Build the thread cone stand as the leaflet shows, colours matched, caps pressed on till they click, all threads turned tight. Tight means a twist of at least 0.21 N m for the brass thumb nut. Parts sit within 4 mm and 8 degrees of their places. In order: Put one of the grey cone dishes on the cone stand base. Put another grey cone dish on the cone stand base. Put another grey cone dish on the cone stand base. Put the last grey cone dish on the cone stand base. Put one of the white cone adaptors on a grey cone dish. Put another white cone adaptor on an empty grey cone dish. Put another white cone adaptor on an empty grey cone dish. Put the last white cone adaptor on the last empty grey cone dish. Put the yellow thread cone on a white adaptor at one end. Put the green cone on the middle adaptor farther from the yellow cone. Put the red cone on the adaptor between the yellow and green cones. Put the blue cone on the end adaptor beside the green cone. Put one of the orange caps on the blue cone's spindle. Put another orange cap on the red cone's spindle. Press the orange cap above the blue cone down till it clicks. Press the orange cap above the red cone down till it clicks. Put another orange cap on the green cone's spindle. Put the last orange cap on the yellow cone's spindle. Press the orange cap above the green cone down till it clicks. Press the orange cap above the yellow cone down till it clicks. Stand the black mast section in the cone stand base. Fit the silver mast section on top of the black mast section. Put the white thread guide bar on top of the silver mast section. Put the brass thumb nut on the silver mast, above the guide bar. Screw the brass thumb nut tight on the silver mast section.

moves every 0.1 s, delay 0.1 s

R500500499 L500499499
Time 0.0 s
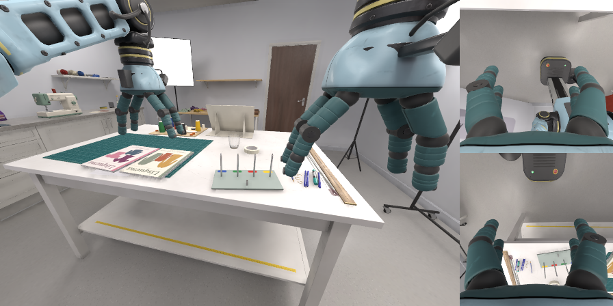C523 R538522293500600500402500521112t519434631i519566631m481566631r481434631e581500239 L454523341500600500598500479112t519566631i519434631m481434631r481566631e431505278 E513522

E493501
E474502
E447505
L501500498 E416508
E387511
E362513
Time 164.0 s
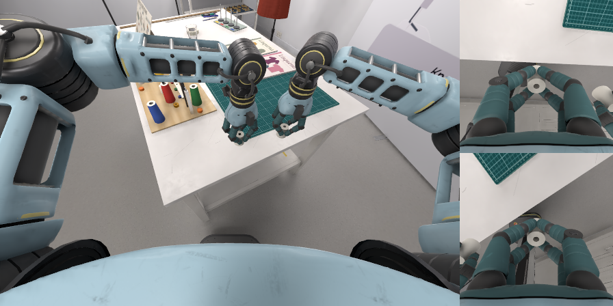C558 R546595334500600500600500491000t519494630i519508631m481508630r481491631e607548288 L510595326500600500587500549001t518509631i519491631m481491631r481510631e437530302 E500557

B510433528
B510433529
B510432529
B510431529
B511430530
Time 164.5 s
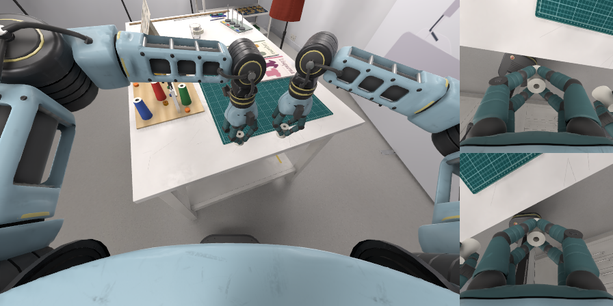C558 R546595334500600500600500491000t519494630i519508631m481508630r481491631e606548288 L509595326500600500587500549001t518509631i519491631m481491631r481510631e437530302 E500557

B511430530
B511429530
B511429530
B511430530
B510430530
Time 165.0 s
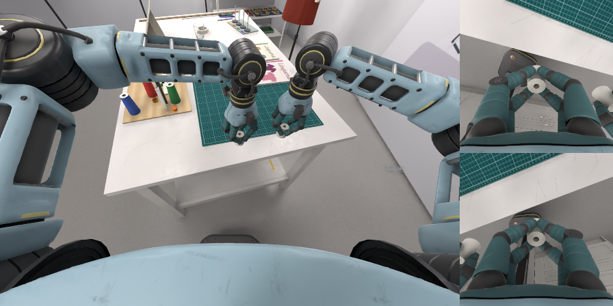C558 R546595334500600500600500491000t519494630i519508631m481508630r481491631e607548288 L509595326500600500587500549001t518509631i519491631m481491631r481510631e437530302 E500557

B510430530
B511431530
B511432529
B510432529
B510433528
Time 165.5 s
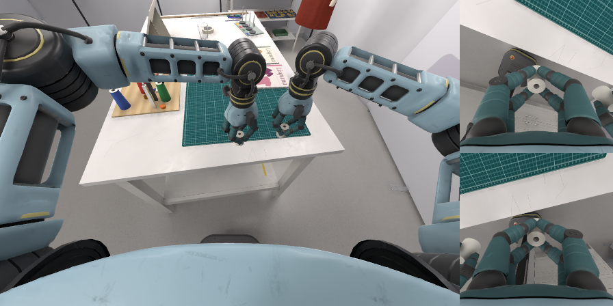C558 R546595334500600500600500491000t519494630i519508631m481508630r481491631e606548288 L509595327500600500587500549001t518509631i519491631m481491631r481510631e437530302 E500557

B510434528
B510435527
B509436527
B509438527
B509439526
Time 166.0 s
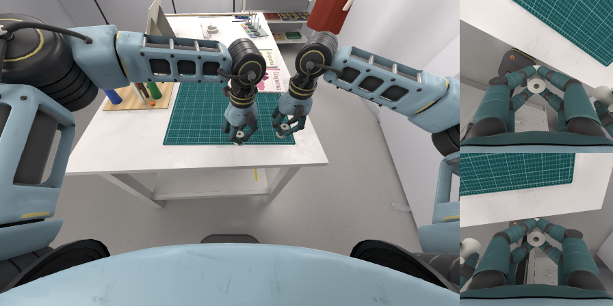C558 R546595334500600500600500491000t519494630i519508631m481508630r481491631e606548288 L509595326500600500587500549001t518509631i519491631m481491631r481510631e437530302 E500557

B509441525
B508443524
B508445524
B508447523
B508449522
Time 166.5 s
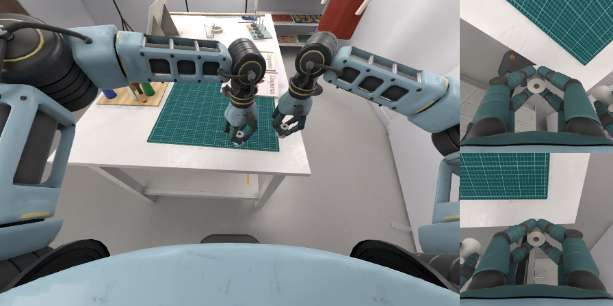C558 R546595334500600500600500491000t519494630i519508631m481508630r481491631e606548288 L509595326500600500587500549001t518509631i519491631m481491631r481510631e437530302 E500557

B507451520
B506453519
B506456519
R499499498 B506459518
B506461516
